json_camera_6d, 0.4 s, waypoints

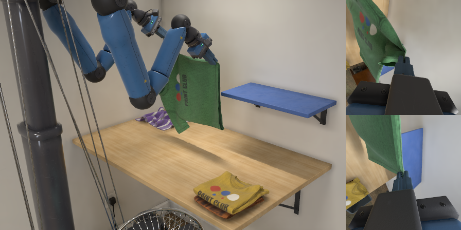R 165 -223 1627, 60 55 58, 50 -83 26, 3. L -24 -362 1835, 76 50 42, 41 -87 29, 3. Base. Camera 815, -4 -94 -34
{"right": {"position": [0.165, -0.223, 1.627], "rotation": [-0.624, -0.132, 0.770, 0.498, -0.827, 0.261], "gripper": 0.003}, "left": {"position": [-0.024, -0.362, 1.835], "rotation": [-0.506, 0.050, 0.861, 0.408, -0.866, 0.290], "gripper": 0.003}, "base": [0.000, 0.000, 0.000]}

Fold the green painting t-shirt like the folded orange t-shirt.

{"right": {"position": [0.167, -0.232, 1.624], "rotation": [-0.620, -0.129, 0.774, 0.481, -0.842, 0.245], "gripper": 0.000}, "left": {"position": [-0.020, -0.373, 1.831], "rotation": [-0.494, 0.056, 0.868, 0.384, -0.881, 0.275], "gripper": 0.000}, "base": [0.000, 0.000, 0.001]}
